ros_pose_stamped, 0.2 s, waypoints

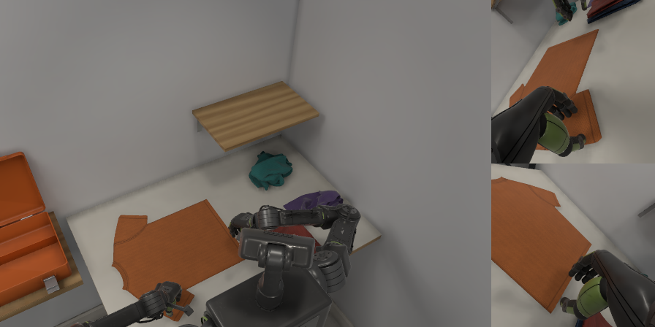R 397 -158 101, 0 1 -100, 98 19 0, 40, tips 15 20 124, 21 74 126, 4 74 125, -12 75 122, -28 77 109. L 316 147 31, 1 0 -100, -71 70 -1, 40, tips 15 -19 124, 21 -74 125, 4 -74 125, -12 -75 122, -28 -77 109. Base. Camera -413 395 1429, 59 -41 -70, -53 -85 5
right_pose: {position: {x: 0.3966, y: -0.1580, z: 0.1012}, orientation: {x: -0.636, y: -0.772, z: -0.004, w: 0.003}}
right_gripper: {position: 0.0396}
right_thumb: {thumb_x: 0.0152, thumb_y: 0.0195, thumb_z: 0.1243}
right_index: {index_x: 0.0210, index_y: 0.0741, index_z: 0.1256}
right_middle: {middle_x: 0.0040, middle_y: 0.0742, middle_z: 0.1252}
right_ring: {ring_x: -0.0124, ring_y: 0.0754, ring_z: 0.1218}
right_little: {little_x: -0.0276, little_y: 0.0767, little_z: 0.1091}
left_pose: {position: {x: 0.3163, y: 0.1468, z: 0.0312}, orientation: {x: -0.386, y: 0.923, z: -0.003, w: 0.004}}
left_gripper: {position: 0.0396}
left_thumb: {thumb_x: 0.0150, thumb_y: -0.0194, thumb_z: 0.1242}
left_index: {index_x: 0.0209, index_y: -0.0740, index_z: 0.1254}
left_middle: {middle_x: 0.0041, middle_y: -0.0741, middle_z: 0.1253}
left_ring: {ring_x: -0.0124, ring_y: -0.0752, ring_z: 0.1217}
left_little: {little_x: -0.0277, little_y: -0.0767, little_z: 0.1091}
base: {forward: 0.0000, left: 0.0000, turn_left: 0.000}

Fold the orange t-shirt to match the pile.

right_pose: {position: {x: 0.3966, y: -0.1580, z: 0.1014}, orientation: {x: -0.636, y: -0.772, z: -0.003, w: 0.003}}
right_gripper: {position: 0.0395}
right_thumb: {thumb_x: 0.0153, thumb_y: 0.0193, thumb_z: 0.1243}
right_index: {index_x: 0.0209, index_y: 0.0742, index_z: 0.1256}
right_middle: {middle_x: 0.0041, middle_y: 0.0740, middle_z: 0.1254}
right_ring: {ring_x: -0.0124, ring_y: 0.0752, ring_z: 0.1217}
right_little: {little_x: -0.0275, little_y: 0.0764, little_z: 0.1096}
left_pose: {position: {x: 0.3164, y: 0.1468, z: 0.0311}, orientation: {x: -0.386, y: 0.923, z: -0.003, w: 0.004}}
left_thumb: {thumb_x: 0.0154, thumb_y: -0.0194, thumb_z: 0.1242}
left_index: {index_x: 0.0209, index_y: -0.0732, index_z: 0.1257}
left_middle: {middle_x: 0.0041, middle_y: -0.0742, middle_z: 0.1254}
left_ring: {ring_x: -0.0125, ring_y: -0.0750, ring_z: 0.1217}
left_little: {little_x: -0.0275, little_y: -0.0764, little_z: 0.1096}
base: {forward: 0.0001, left: 0.0000, turn_left: 0.000}
